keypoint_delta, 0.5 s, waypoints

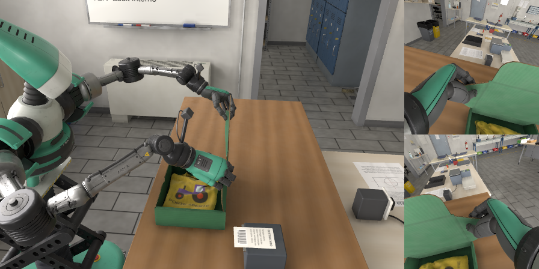R 68 549 759, 38 71 59, 84 0 -54, 1, tips 14 38 124, 21 53 124, 4 56 125, -13 59 123, -28 54 109. L 98 544 1097, 28 70 -65, -92 1 -39, 3, tips 14 -38 124, 21 -56 124, 5 -56 125, -13 -58 123, -28 -54 109. Base. Camera 1597, 0 49 87, 100 -1 0

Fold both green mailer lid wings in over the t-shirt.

R475501520537499478535499462t502501500i500501500m500500500r500496498l500500500 L473500483547500523534500529t502496499i500500500m500501500r501505499l500500500 B500500500
